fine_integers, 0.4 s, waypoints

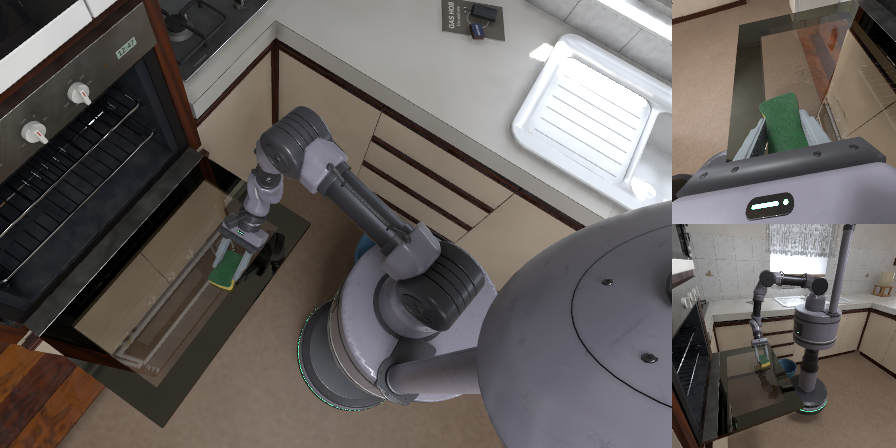R 448 105 784, -2 71 -70, 100 3 0, 53. Camera 163 286 1939, 9 -37 -93, -84 -53 13
44801,10518,78375,-17283,-17796,-7248,5261

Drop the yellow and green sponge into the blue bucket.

45850,3382,78278,-17292,-17834,-7152,5072
